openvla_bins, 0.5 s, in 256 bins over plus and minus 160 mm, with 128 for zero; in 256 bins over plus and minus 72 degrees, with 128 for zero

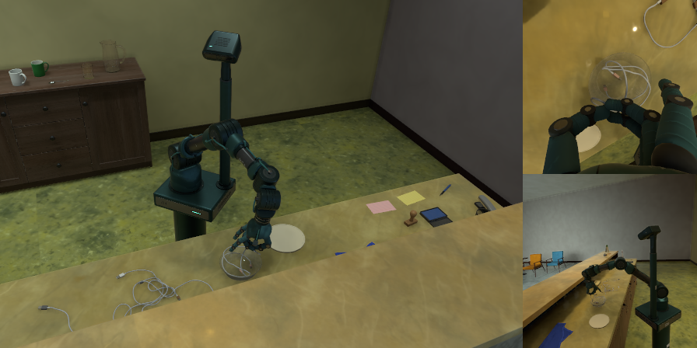R -31 284 1782, -23 78 58, -96 -27 0, 0, tips 0 -10 129, 35 78 145, 12 1 131, -12 2 131, -35 78 145. Camera 1399, 5 -82 -57

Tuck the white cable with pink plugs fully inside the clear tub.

136 146 126 127 149 143 0 128 128 128 128 128 128 128 128 128 128 128 128 128 128 128
